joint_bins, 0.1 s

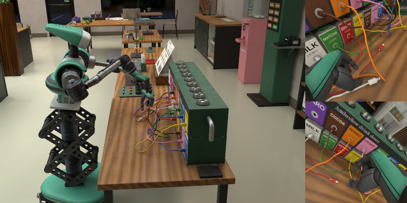R joints 90 83 -61 123 72 -83 48, 477 -331 265, 2 0 -100, 98 -17 3, 13, tips 15 27 124, 15 67 126, 6 43 74, -10 40 66, -22 39 59. L joints 83 21 -89 87 76 -38 39, 505 -142 70, -25 -40 -88, -80 60 -4, 13, tips 15 -27 124, 15 -66 126, 7 -44 74, -10 -40 66, -22 -39 60. Torso joints 225. Base. Camera 309 -2096 875, 12 93 -36, 99 -13 -2

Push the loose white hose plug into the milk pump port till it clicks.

128 128 128 128 128 128 128 36 128 128 128 128 128 128 128 128 128 128 128 128 128 128 128 128 128 127 130 124 129 133 34 128 128 128 128 128 128 128 128 128 128 128 128 128 128 128 128 128 128 128
